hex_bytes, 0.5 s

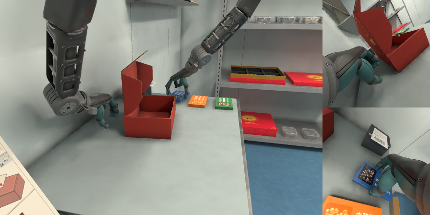R 78 374 1164, 0 100 0, -90 0 43, 70, tips 15 5 124, 24 89 125, 6 89 125, -10 42 57. L -176 337 780, 17 90 40, -36 43 -83, 36, tips 15 -22 124, 24 -72 125, 6 -72 125, -10 -40 66. Base. Camera 1254, 0 35 94, 100 0 0

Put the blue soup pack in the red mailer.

A3A79F4018017FC6E06E6800800800800800800800800800800800800800800800800800800A0E800800800800800800800800800800800800800800800
